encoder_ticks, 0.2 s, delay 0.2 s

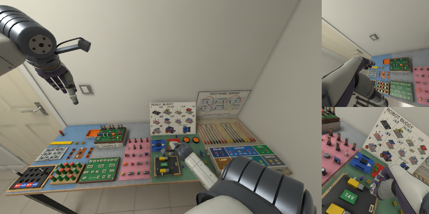R joints -19 18 10 119 5 -65 38, 415 -362 103, 10 10 -99, 84 -54 3, 0, tips 15 36 125, 16 60 125, 6 44 68, -10 41 60, -22 41 55. L joints 107 12 -74 78 68 -96 61, 613 -8 589, 0 0 -100, -100 0 0, 96, tips 15 12 123, 21 -106 124, 4 -106 125, -13 -107 122, -28 -104 102. Torso joints 859. Base. Camera 120 -53 788, 65 -50 -57, -61 -80 0
1829,2254,2159,3399,2101,1310,2480,0,15,36,125,16,60,125,6,44,68,-10,41,60,-22,41,55,3260,2187,1207,2932,2821,951,2747,96,15,12,123,21,-106,124,4,-106,125,-13,-107,122,-28,-104,102,859,0,0,2048

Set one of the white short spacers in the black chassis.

1828,2251,2156,3388,2097,1322,2479,0,16,41,124,16,56,124,6,44,68,-10,41,60,-21,41,55,3260,2187,1207,2932,2821,951,2747,96,15,12,123,21,-106,124,4,-106,125,-13,-107,122,-28,-104,102,859,0,0,2048
